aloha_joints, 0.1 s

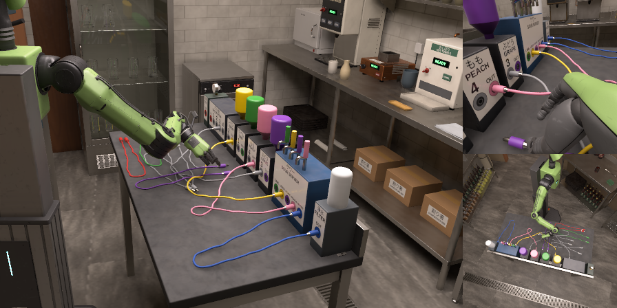R joints -3 49 88 -111 163, 308 -621 70, 17 -61 -78, -94 -33 6, 16, tips 15 25 124, 15 69 125, 6 43 74, -10 40 66. Torso joints 778. Base. Camera -1277 -560 845, 90 -7 -42, -6 -100 4
[-0.047, 0.851, 1.527, -1.946, 2.844, 0.17, 0.015, 0.025, 0.124, 0.015, 0.069, 0.125, 0.006, 0.043, 0.074, -0.010, 0.040, 0.066, 0.778, 0.000, 0.000, 0.000]

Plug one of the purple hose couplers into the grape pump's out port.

[-0.018, 0.829, 1.490, -1.953, 2.837, 0.17, 0.014, 0.024, 0.124, 0.015, 0.069, 0.125, 0.006, 0.043, 0.074, -0.010, 0.040, 0.065, 0.778, 0.000, 0.000, 0.000]
